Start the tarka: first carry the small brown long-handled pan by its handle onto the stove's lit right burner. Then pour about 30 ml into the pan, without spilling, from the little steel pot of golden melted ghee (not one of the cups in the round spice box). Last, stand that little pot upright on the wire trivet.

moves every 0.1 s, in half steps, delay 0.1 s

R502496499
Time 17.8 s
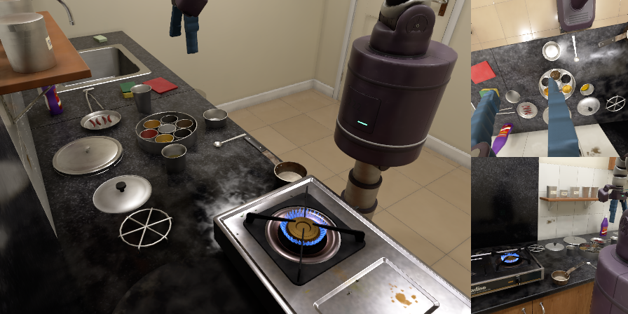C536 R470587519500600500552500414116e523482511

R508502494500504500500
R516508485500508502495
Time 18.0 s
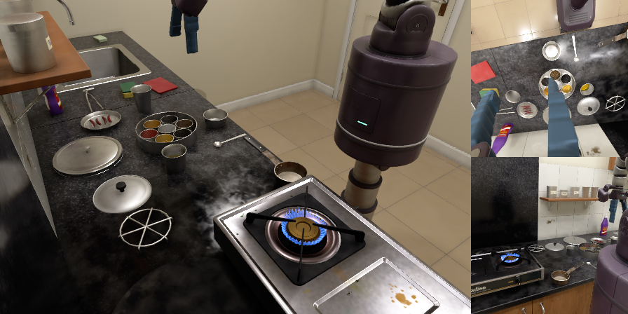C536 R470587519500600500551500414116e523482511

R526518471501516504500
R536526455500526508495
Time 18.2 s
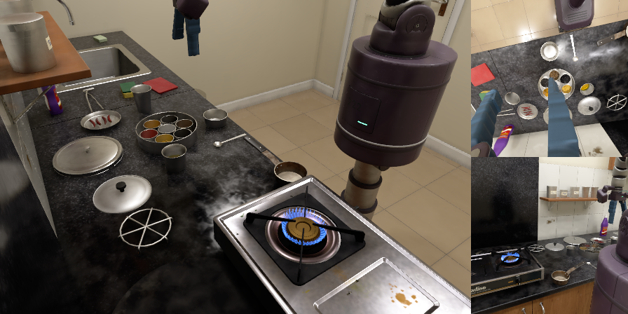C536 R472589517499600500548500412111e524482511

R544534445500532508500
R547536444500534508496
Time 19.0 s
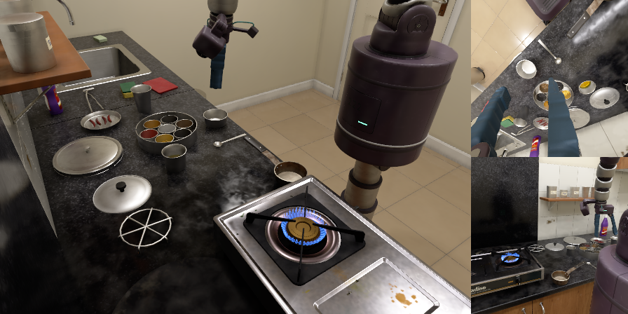C536 R491607492488599507498507400095e535481488

R546538446502534507500
R547538444504536507496
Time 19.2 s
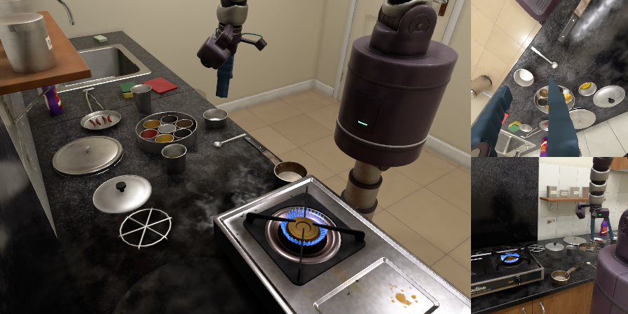C536 R496612486486598510484508402091e538483479

R547538444505534505500
R549538444505534505496
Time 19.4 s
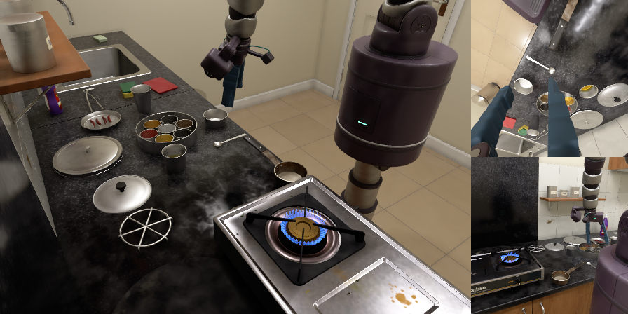C536 R501616480485598514471510405087e540487468

R547536444505534505500
R547538444507534506496
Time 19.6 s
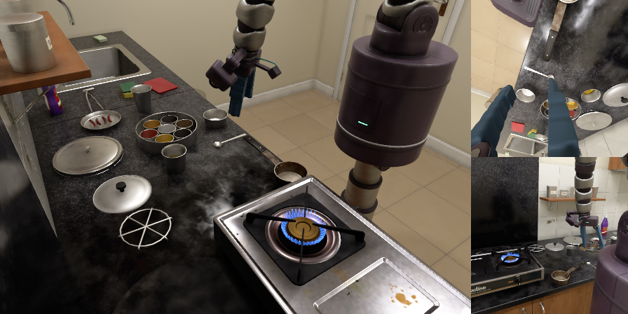C536 R506621474485597519458511410083e544491457

R547540444507534506500
R549540444505534503497
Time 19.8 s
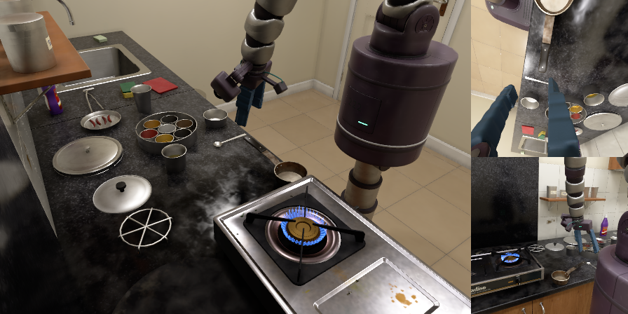C536 R511626468486596524447513416080e549496445

R549538444505534503500
R544536447505532503500
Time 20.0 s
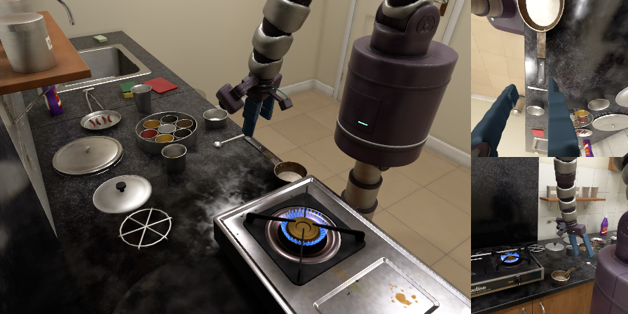C536 R516630461488595528436514425077e554503436

R540532456504528501500e534550461
R530524470502520499500
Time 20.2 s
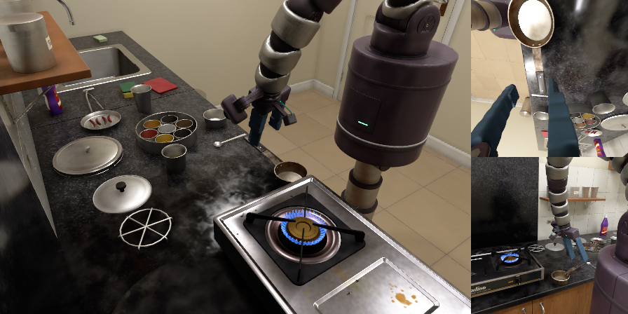C536 R521635455490594532427515433077e559509428

R516510485500510498500
R507502496499504498497
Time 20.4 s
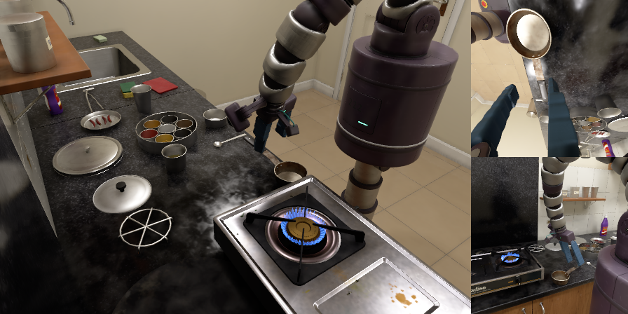C536 R524637452492594534423516438077e563514425

hold
R500496502
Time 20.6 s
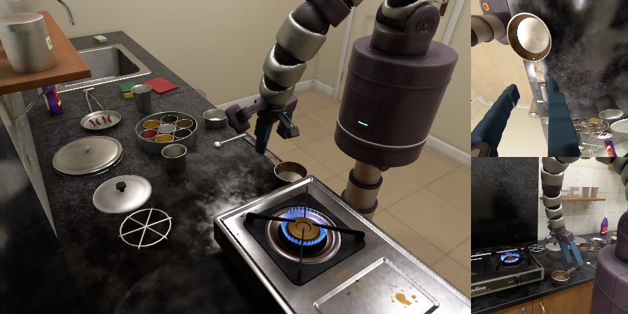C536 R524637452493594534423516439074e563514424

hold
hold
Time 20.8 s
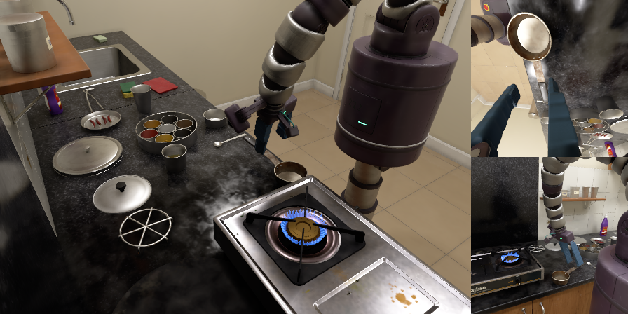C536 R524637452493594534423516439074e562514425

hold
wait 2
R500494502
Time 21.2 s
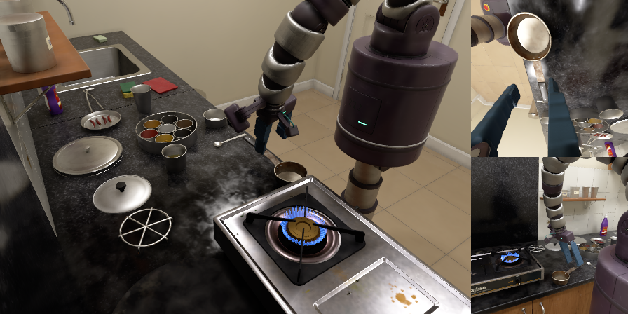C536 R524637452493594533423516439074e562514425

hold
hold
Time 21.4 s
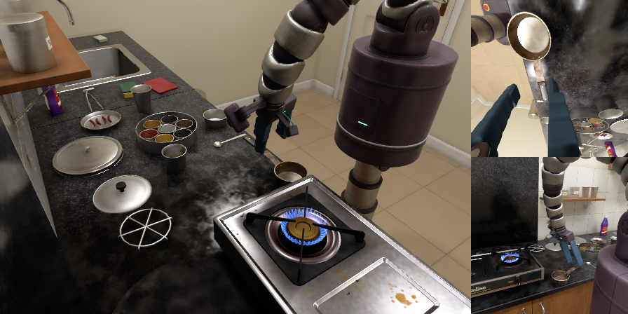C536 R524637452493594533423516439074e562514425

R504498501500500500496
R508506500
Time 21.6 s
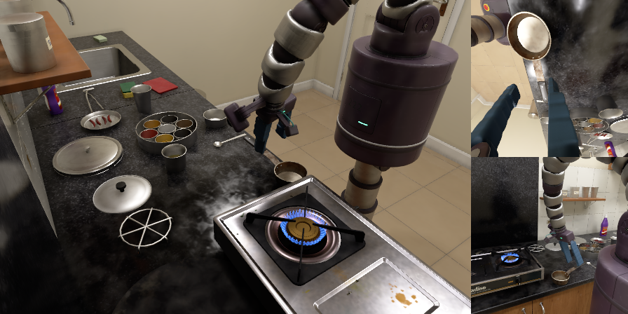C536 R524637452493594533423516439073e562514425

R513518499500500502488
R517536498e492524490
